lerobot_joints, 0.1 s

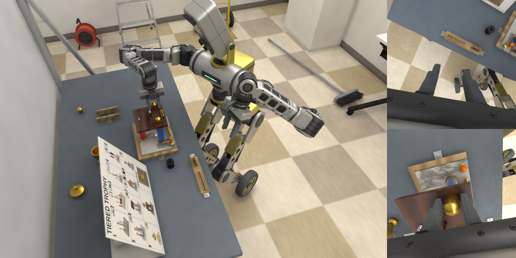R joints 96 44 -75 119 -76 105 -162, 355 -147 167, 0 0 -100, -86 51 0, 34. L joints 120 73 -73 120 -67 109 37, 333 287 293, 29 -9 -95, -29 -96 0, 42. Torso joints 275. Base. Camera 943 733 1106, -47 -49 -73, -69 72 -4
{"right_j1.pos": 96.3, "right_j2.pos": 43.7, "right_j3.pos": -74.9, "right_j4.pos": 119.0, "right_j5.pos": -76.4, "right_j6.pos": 104.6, "right_j7.pos": -162.0, "right_grip.pos": 31, "left_j1.pos": 120.1, "left_j2.pos": 72.6, "left_j3.pos": -73.1, "left_j4.pos": 120.0, "left_j5.pos": -67.2, "left_j6.pos": 109.3, "left_j7.pos": 36.9, "left_grip.pos": 38, "t1.pos": 274.9, "forward.pos": 0.0, "left.pos": 0.0, "turn_left.pos": 0.0}

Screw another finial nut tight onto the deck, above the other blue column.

{"right_j1.pos": 96.1, "right_j2.pos": 43.7, "right_j3.pos": -74.5, "right_j4.pos": 119.0, "right_j5.pos": -76.5, "right_j6.pos": 104.8, "right_j7.pos": -165.0, "right_grip.pos": 31, "left_j1.pos": 120.1, "left_j2.pos": 72.6, "left_j3.pos": -73.1, "left_j4.pos": 120.0, "left_j5.pos": -67.2, "left_j6.pos": 109.3, "left_j7.pos": 36.9, "left_grip.pos": 38, "t1.pos": 274.8, "forward.pos": 0.0, "left.pos": 0.0, "turn_left.pos": 0.0}
